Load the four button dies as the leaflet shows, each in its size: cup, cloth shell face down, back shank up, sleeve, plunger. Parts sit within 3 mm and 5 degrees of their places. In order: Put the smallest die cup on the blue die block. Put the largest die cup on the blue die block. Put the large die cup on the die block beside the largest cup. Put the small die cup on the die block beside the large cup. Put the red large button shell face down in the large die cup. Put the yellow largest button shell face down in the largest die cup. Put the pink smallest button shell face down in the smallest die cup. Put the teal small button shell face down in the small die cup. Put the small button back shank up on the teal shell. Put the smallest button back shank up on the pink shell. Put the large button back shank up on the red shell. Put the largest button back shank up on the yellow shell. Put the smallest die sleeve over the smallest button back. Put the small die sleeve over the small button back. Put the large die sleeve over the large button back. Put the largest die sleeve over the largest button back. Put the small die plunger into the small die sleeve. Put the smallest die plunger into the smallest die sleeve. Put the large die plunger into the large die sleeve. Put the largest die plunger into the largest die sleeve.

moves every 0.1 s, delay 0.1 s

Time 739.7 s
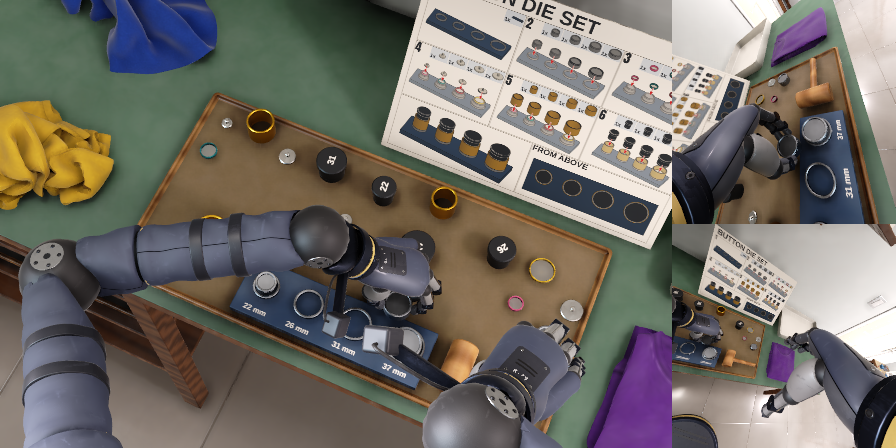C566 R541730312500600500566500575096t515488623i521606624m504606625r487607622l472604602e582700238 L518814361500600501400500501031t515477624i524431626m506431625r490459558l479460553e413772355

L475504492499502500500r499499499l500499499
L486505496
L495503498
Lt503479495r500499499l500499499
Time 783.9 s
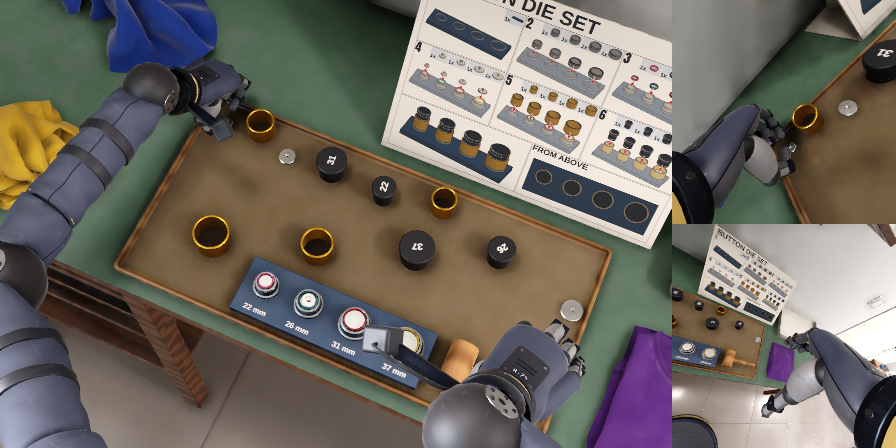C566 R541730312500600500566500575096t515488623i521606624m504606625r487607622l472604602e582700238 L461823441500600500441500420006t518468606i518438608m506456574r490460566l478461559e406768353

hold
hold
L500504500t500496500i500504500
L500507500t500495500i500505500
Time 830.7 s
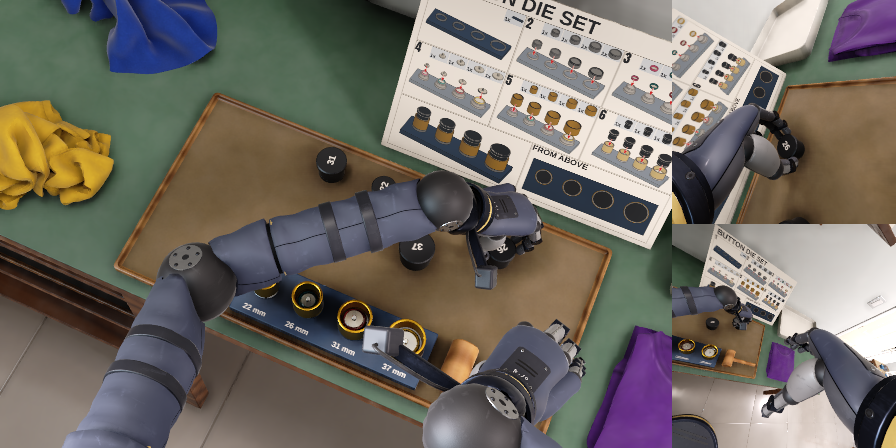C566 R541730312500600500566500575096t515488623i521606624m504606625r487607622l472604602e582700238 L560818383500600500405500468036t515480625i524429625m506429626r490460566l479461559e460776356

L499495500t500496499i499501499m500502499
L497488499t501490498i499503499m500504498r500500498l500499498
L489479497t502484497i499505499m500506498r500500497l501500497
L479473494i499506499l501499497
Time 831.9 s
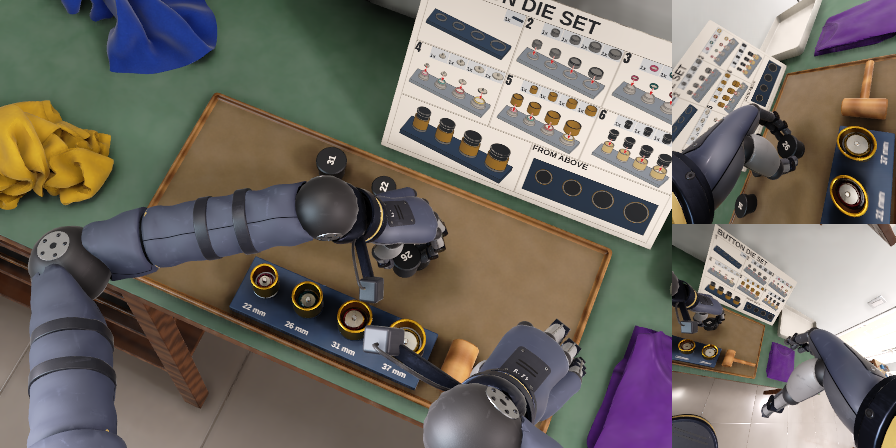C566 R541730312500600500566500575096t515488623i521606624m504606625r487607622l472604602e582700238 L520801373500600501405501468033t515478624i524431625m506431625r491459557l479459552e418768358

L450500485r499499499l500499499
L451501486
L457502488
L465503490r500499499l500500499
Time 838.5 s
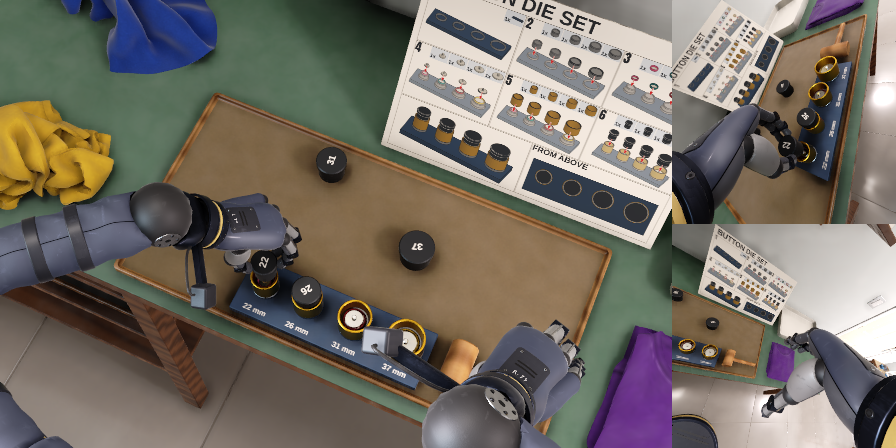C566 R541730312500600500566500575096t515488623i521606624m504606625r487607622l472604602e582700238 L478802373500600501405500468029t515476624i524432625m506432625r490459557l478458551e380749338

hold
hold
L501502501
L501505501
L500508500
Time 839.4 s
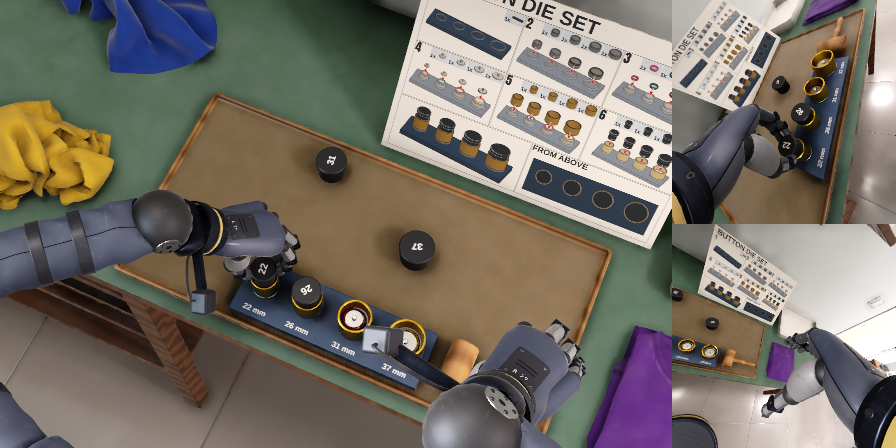C566 R541730312500600500566500575096t515488623i521606624m504606625r487607622l472604602e582700238 L478807373500600500405500468029t515476624i524432625m506432625r490458556l478458551e381749338

hold
hold
hold
hold
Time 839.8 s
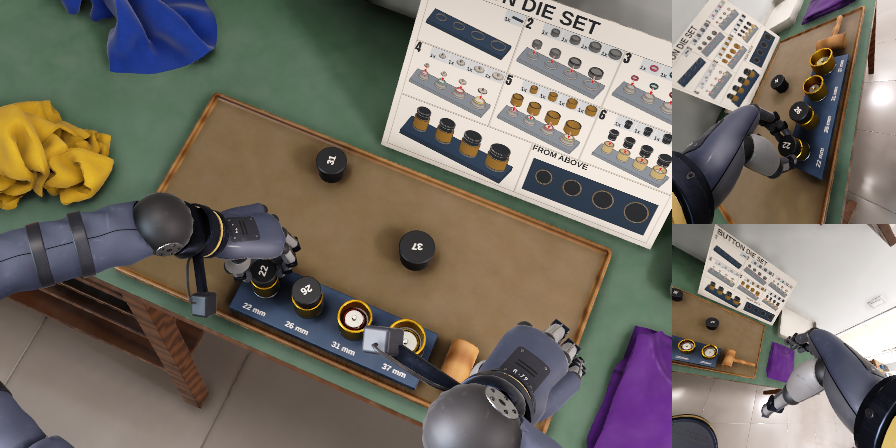C566 R541730312500600500566500575096t515488623i521606624m504606625r487607622l472604602e582700238 L478808372500600500405500468029t515476624i524432625m506432625r490458556l478458551e381749338

hold
L500499500t501491498i499505499m500504499r500499500
L500498500t500498500i500501500m500501500r500499500
L500497500t500501500i500499500m500499500r500501500
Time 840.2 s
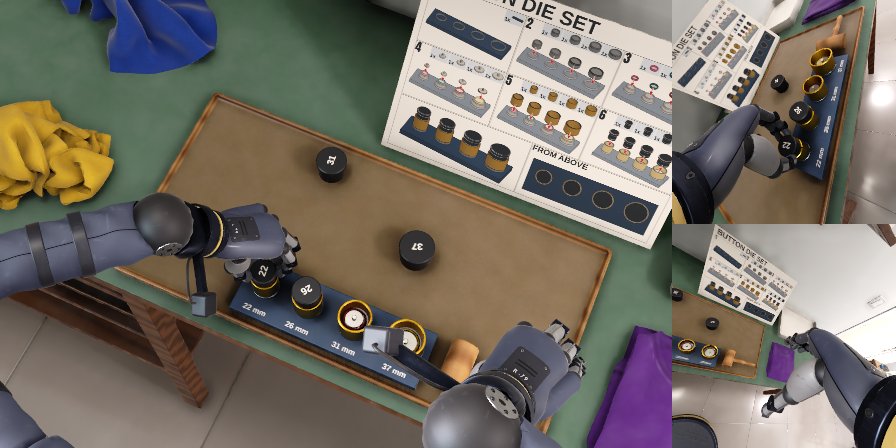C566 R541730312500600500566500575096t515488623i521606624m504606625r487607622l472604602e582700238 L478808372500600500405500468029t515476624i523431625m506432625r490458556l478458551e381749338

L500496501t500502500i500497500m500497500r500501500
L502492504t500503500i500496500m500496500
L505489509t500506500i500494500m500493500r500500501l500501501
L511489522t500510500i500490500m500489500r500502503
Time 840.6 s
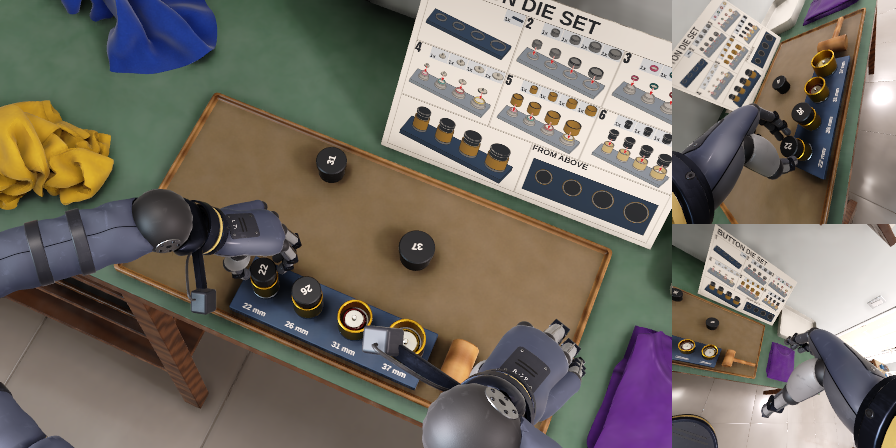C566 R541730312500600500566500575096t515488623i521606624m504606625r487607622l472604602e582700238 L478805374500600500405500468036t515479624i524428625m506428625r490458556l478458551e381750339

L517491535r500501506l501502505
L521495543l501501504e531524524
L523498547r500500503l501502504e536520525
L524500548r500500502l501501503e540519524
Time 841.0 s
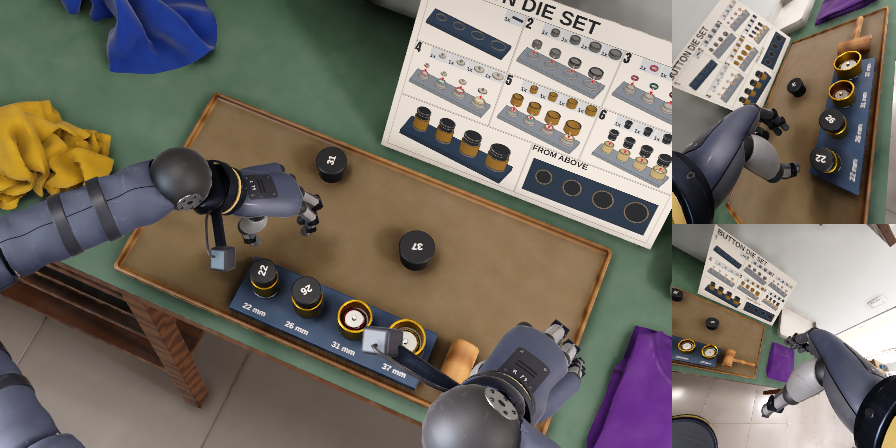C566 R541730312500600500566500575096t515488623i521606624m504606625r487607622l472604602e582700238 L484802387500600500405500468054t514488624i524419625m506419625r490460562l479460555e390758346

L523502547r500500502
L522506546r500500502l500500502
L521511545r500500502
L518518537r500500502
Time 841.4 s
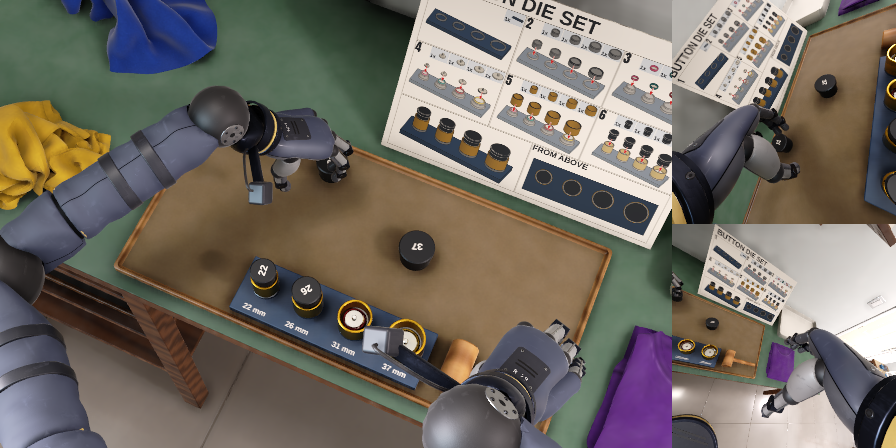C566 R541730312500600500566500575096t515488623i521606624m504606625r487607622l472604602e581700238 L495803407500600499405500468055t514489624i524419625m506418625r490460564l479462558e408765355

L513522526l500499501
L506519514
L501514506
hold
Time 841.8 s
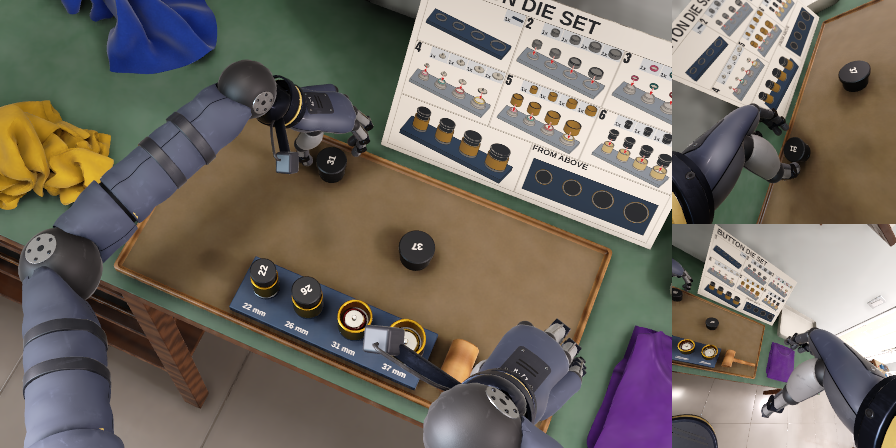C566 R541730312500600500566500575096t515488623i521606624m504606625r487607622l472604602e581700238 L501812419500600499405500468055t514489624i524419625m506418625r490460566l479461559e422770358

L500502500
hold
hold
L499505500t501496500i500504500m501504500
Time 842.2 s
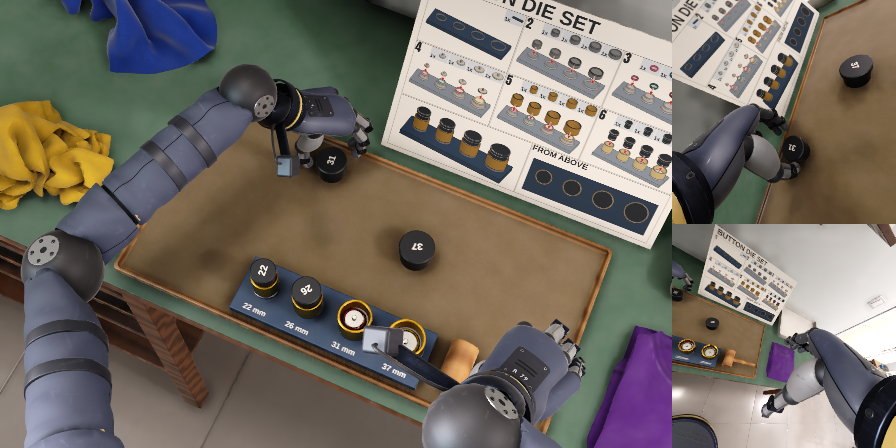C566 R541730312500600500566500575096t515488623i521606624m504606625r487607622l472604602e581700238 L501813419500600500405500468055t514489624i524419625m506418625r490460566l479461560e422770358

L499511500t501495500i500505500m501505500
L500511500t500495500i500505500m500505500
L500508500t500496500i500505500m500505500
L500504500t500496500i500505500m500505500
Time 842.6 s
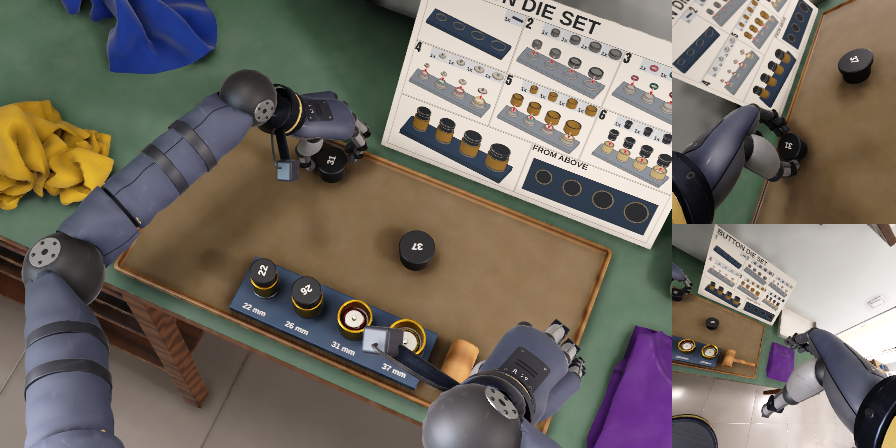C566 R541730312500600500566500575096t515488623i521606624m504606625r487607622l472604602e582700238 L501817419500600500405500468046t515484624i524423625m507423625r490460566l479461560e422771358

Lt500496500i500505500m500505500
L500500499t500499500i500499500m500505500
Lt500497500i500501500m500501500
L500499499t501491498i499504499m500503498r500500498l500500499
L500494499t501486498i499507499m500505498r500500497l501500497
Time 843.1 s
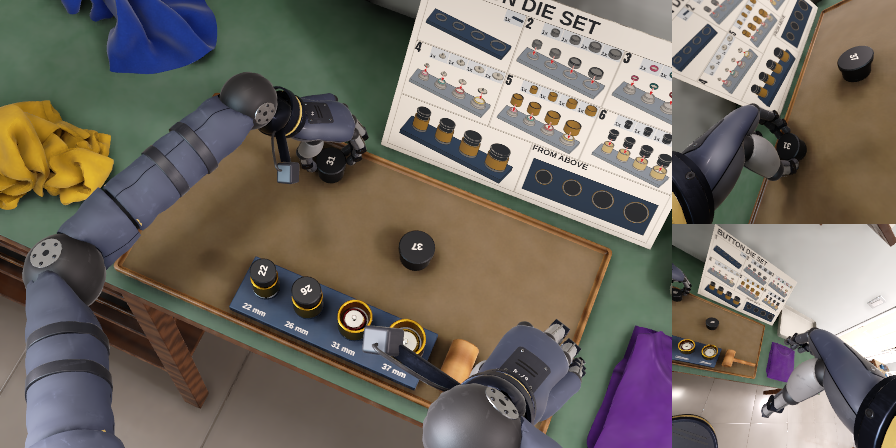C566 R541730312500600500566500575096t515488623i521606624m504606625r487607622l472604602e582700238 L501818419500600500405500468041t515483625i524426626m506428626r490460566l479461560e422772358

L501487497t501490498i500505499
L502477489t500490499i500506499r500500497l501500497
L503471478m500506499r500500497
L504472465t501488498i499507499r500500497l500500498
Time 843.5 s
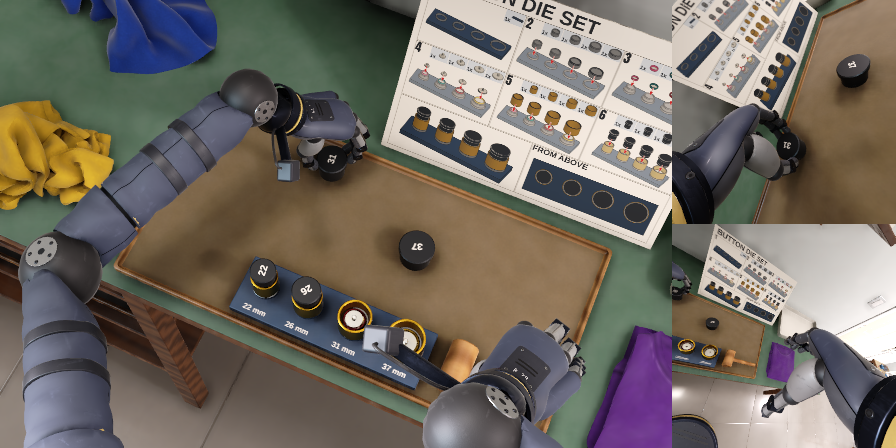C566 R541730312500600500566500575096t515488623i521606624m504606625r487607622l472604602e582700238 L501813417500600500405500468039t515481624i524427625m507428625r490460563l479461556e420770358

L505477455t501486497i499507499m500507498r500500497l500500498e477489495
L507484450t501485497i499507499l500500498e478490494
L507490448i499508499r500499497l500499498
L507495447l500499498
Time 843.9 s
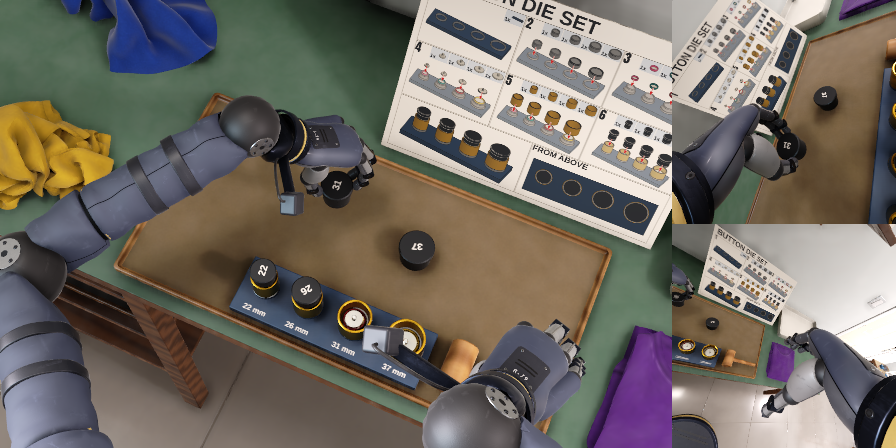C566 R541730312500600500566500575096t515488623i521606624m504606625r487607622l472604602e582700238 L503802399500600501405500468038t515481624i524427625m507428625r491460559l479461554e411766356

L507496447
L508498447r499499499l500499499
L508500448
L507502453
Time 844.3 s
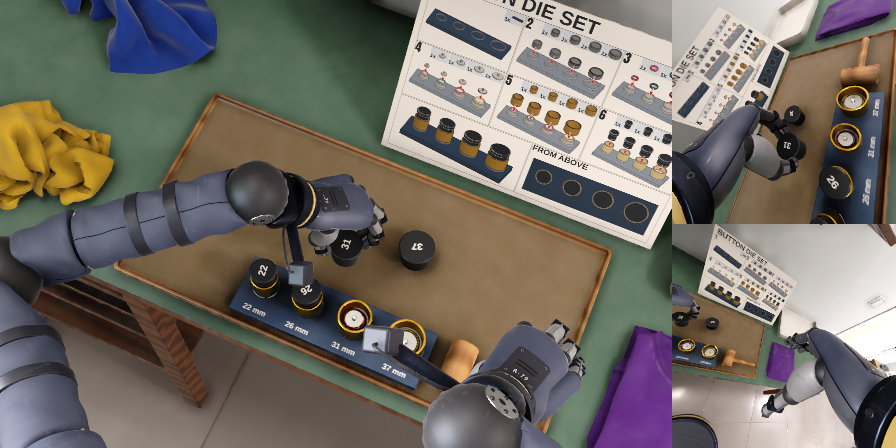C566 R541730312500600500566500575096t515488623i521606624m504606625r487607622l472604602e582700238 L506801376500600501405500468038t515481624i524427626m507428625r490459557l479459552e405765354

L505503461r500499499l500499499
L503504474
L502504486
L501503494
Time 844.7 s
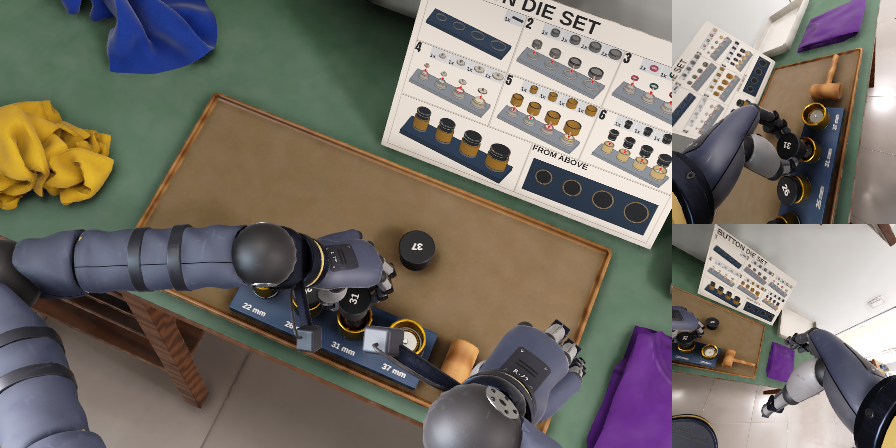C566 R541730312500600500566500575096t515488623i521606624m504606625r487607622l472604602e582700238 L508802359500600500405500468038t515481624i524427626m507428625r490458556l478458551e405766353

hold
hold
hold
L500501501
L500504501
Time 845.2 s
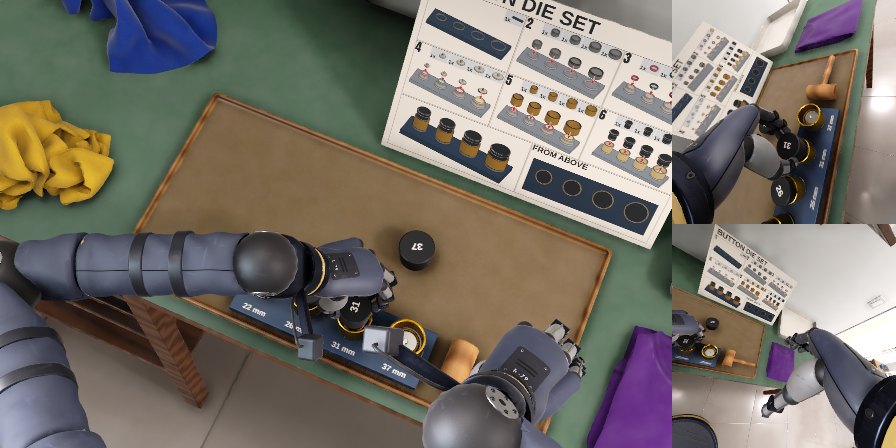C566 R541730312500600500566500575096t515488623i521606624m504606625r487607622l472604602e582700238 L508803358500600500405500468038t515481624i524427626m507428625r490458556l478458551e405766353

L500509500
L500511500
L500509500
L500506500
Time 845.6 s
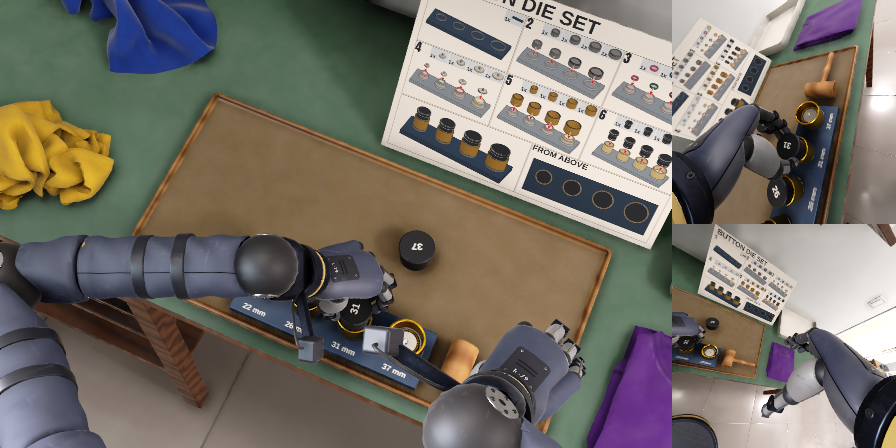C566 R541730312500600500566500575096t515488623i521606624m504606625r487607622l472604602e582700238 L508807358500600500405500468038t515481624i524427626m507428625r490458556l478458551e405768353

L500503499
hold
L500500500
hold
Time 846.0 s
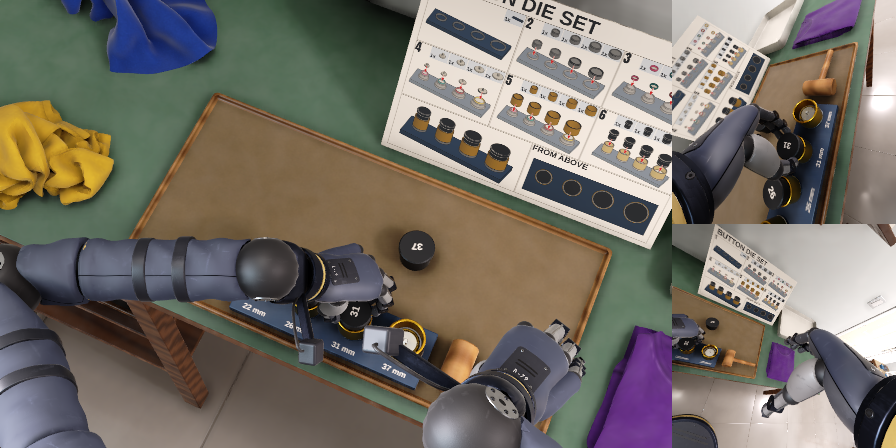C566 R541730312500600500566500575096t515488623i521606624m504606625r487607622l472604602e582700238 L508808358500600500405500468038t515481624i524427626m507428625r490458556l478458551e405768353

Lt502489498i499506498m499505498r500499500
Lt501496500i500502500m500502500
L500498500t500501500i500499500m500499500r500501500
L500497500t499502500i500498500m501498500r500501500
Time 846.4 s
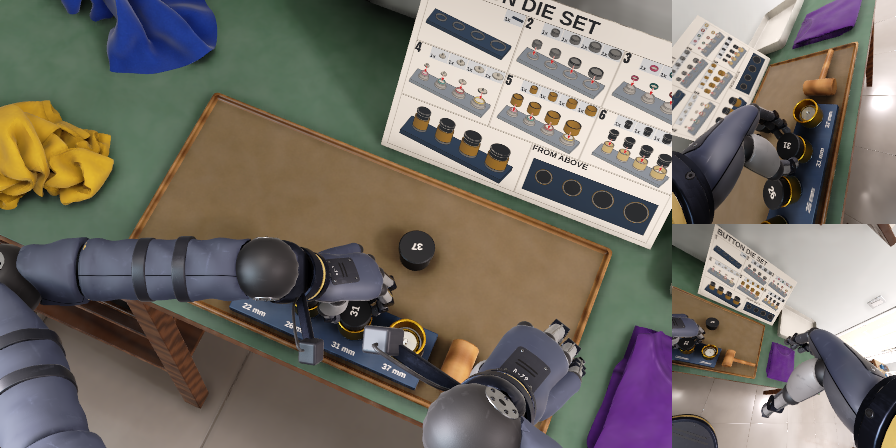C566 R541730312500600500566500575096t515488623i521606624m504606625r487607622l472604602e582700238 L508808358500600500405500468039t516482625i524426626m506428626r490457556l478458551e405768353

L501496500t499503500i500497500m500497500
L502492501t500504500i500496500m500496500
L504488504t500509500i500490500m500489500r500500503l500502504
L511488514t500507500r500501503l500501503
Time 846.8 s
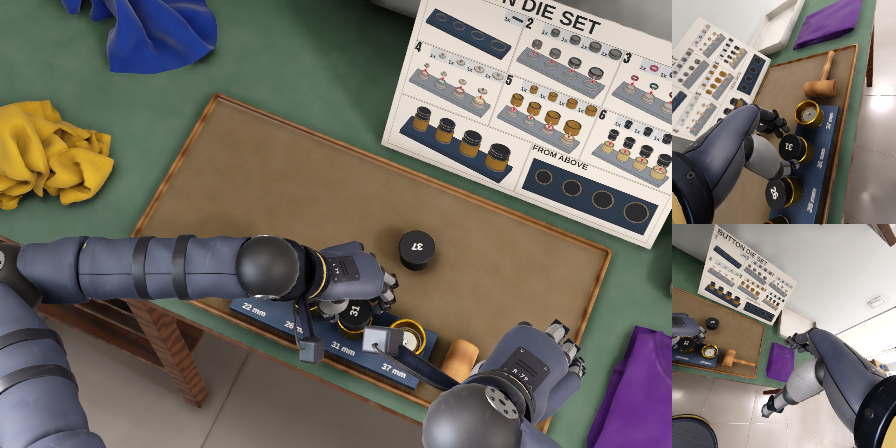C566 R541730312500600500566500575096t515488623i521606624m504606625r487607622l472604602e582700238 L509805359500600500405500468048t515486625i524422626m507423626r490458556l478458551e406767354

L520491525r500501507l501502506e523500510
L527495533l500500503
L531499538l500500503
L531506538r500500502l500500502
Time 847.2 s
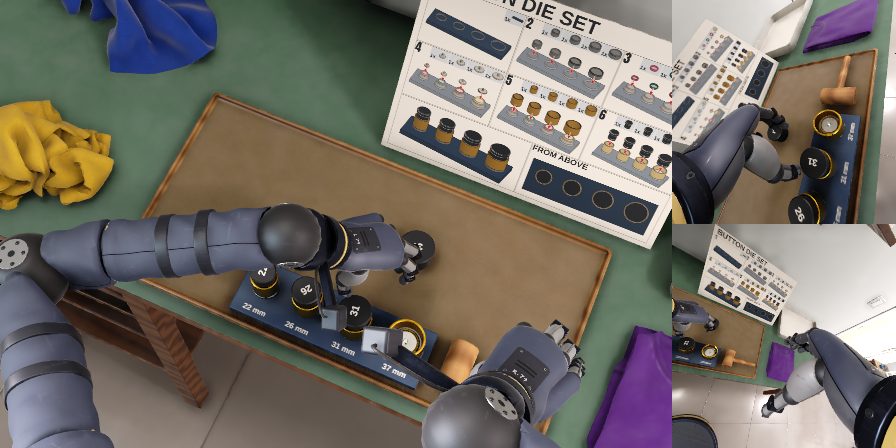C566 R541730312500600500566500575096t515488623i521606624m504606625r487607622l472604602e581700238 L516802368500600500405500468061t515491625i524415626m507415625r490459563l478460556e414768357

L529511536r500500502
L522519527
L514523517l501500501
L506520508r500500501
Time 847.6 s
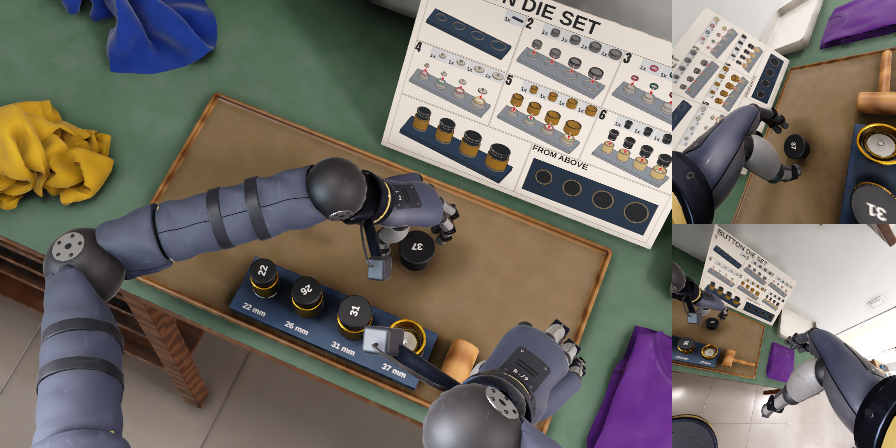C566 R541730312500600500566500575096t515488623i521606624m504606625r487607622l472604602e581700238 L529808383499600499405499468062t515492625i524415626m507415625r490459565l478460558e430773359

L502513503l500501501
L500506500l500501501
hold
hold
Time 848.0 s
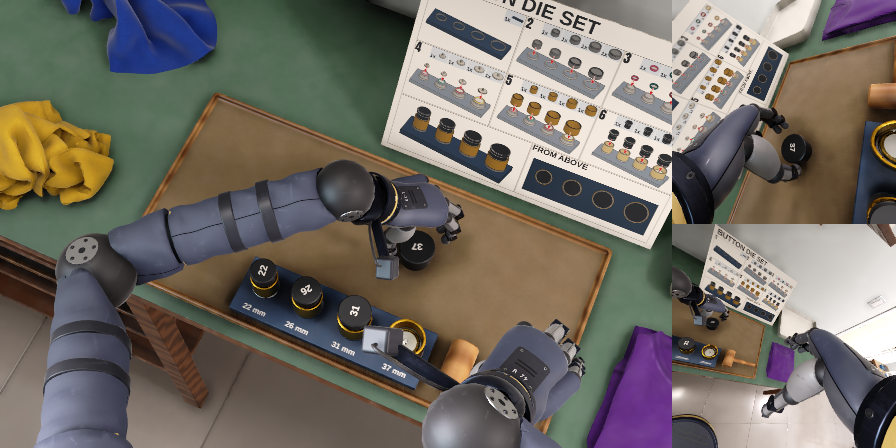C566 R541730312500600500566500575096t515488623i521606624m504606625r487607622l472604602e581700238 L530813385500600500405500468062t515492625i524415626m507415625r490459566l479461559e431774359

L500500500
L500501500t500496500i500504500m499504500
L500506500i500505500m499505500
L500511499t500496500m500505500
L500511499t500496500i500505500m500505500
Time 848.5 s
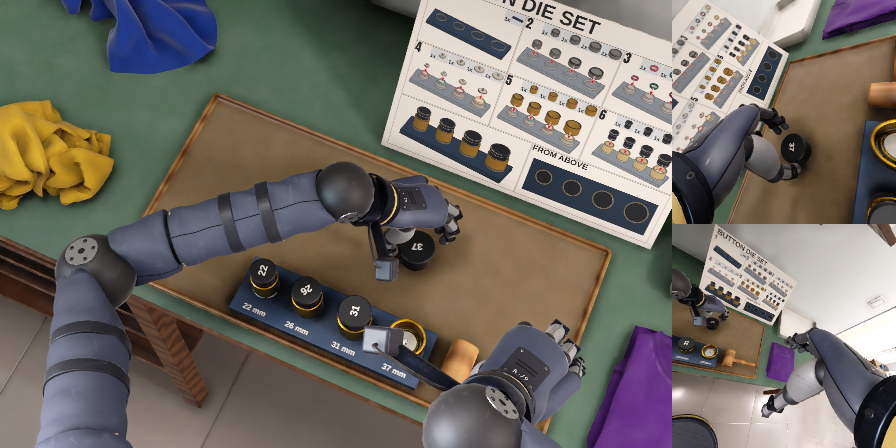C566 R541730312500600500566500575096t515488623i521606624m504606625r487607622l472604602e581700238 L530814385500600500405500468056t515489625i524418626m506418625r490459566l479461560e430775358

L500508500t500496500i500505500m500505500
L500504500t500496500i500505500m500505500
Lt500496500i500506500m500502500
Lt500497499i499502499m500502499
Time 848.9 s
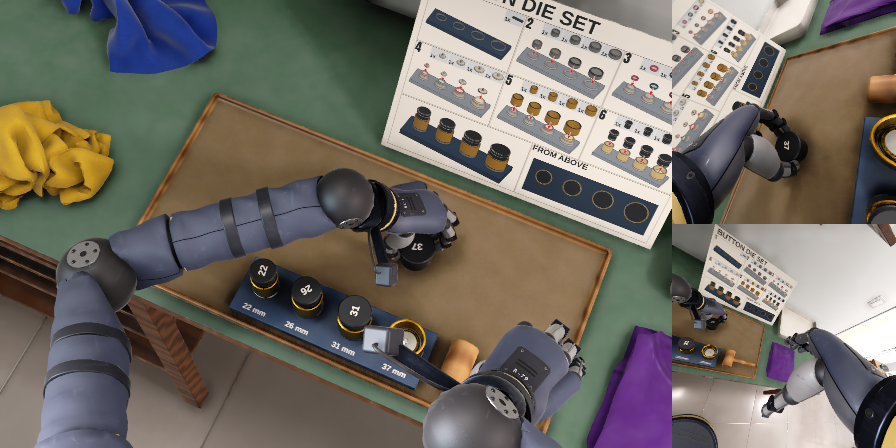C566 R541730312500600500566500575096t515488623i521606624m504606625r487607622l472604602e581700238 L530817384500600500405500468047t515485625i524423626m506423626r490459566l479461560e430776358

Lt501491499i499504499m500504499r500500498l500500498
L499500500t501486498i499506499m500507498r500500497l501500497
L499495500t501486498i499507499
L499487498t501485498i499508499m500508498r500500497l501499497
